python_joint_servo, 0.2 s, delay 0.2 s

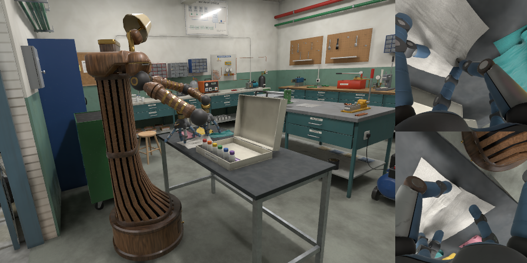R joints 32 60 -111 134 55 -97 2, 354 -6 47, 0 0 -100, -22 97 0, 55, tips 0 -37 179, 144 0 159, 0 38 178, -143 0 160. L joints 35 75 -104 113 70 -84 0, 562 59 66, 0 1 -100, -15 99 1, 0, tips 0 8 178, 116 0 177, 0 -10 182, -115 0 177. Torso joints 363. Base. Camera 203 -1811 590, 14 96 -26, 99 -16 -5
right.servo_j([0.564, 1.053, -1.936, 2.334, 0.957, -1.692, 0.034])
right.gripper.move(0.055)
right.move_thumb(0.000, -0.037, 0.179)
right.move_index(0.144, 0.000, 0.159)
right.move_middle(0.000, 0.038, 0.178)
right.move_ring(-0.143, 0.000, 0.160)
left.servo_j([0.610, 1.308, -1.823, 1.972, 1.219, -1.458, 0.000])
left.gripper.move(0.000)
left.move_thumb(0.000, 0.008, 0.178)
left.move_index(0.116, 0.000, 0.177)
left.move_middle(0.000, -0.010, 0.182)
left.move_ring(-0.115, 0.000, 0.177)
torso.move(0.363)
base.move(0.000, 0.000, 0.000)

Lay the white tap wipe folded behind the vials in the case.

right.servo_j([0.574, 1.048, -1.960, 2.298, 0.936, -1.661, 0.004])
right.gripper.move(0.053)
right.move_thumb(0.000, -0.036, 0.179)
right.move_index(0.147, 0.000, 0.157)
right.move_middle(0.000, 0.037, 0.179)
right.move_ring(-0.146, 0.000, 0.157)
left.move_thumb(0.000, -0.011, 0.165)
left.move_index(0.116, 0.000, 0.176)
left.move_middle(0.000, 0.025, 0.156)
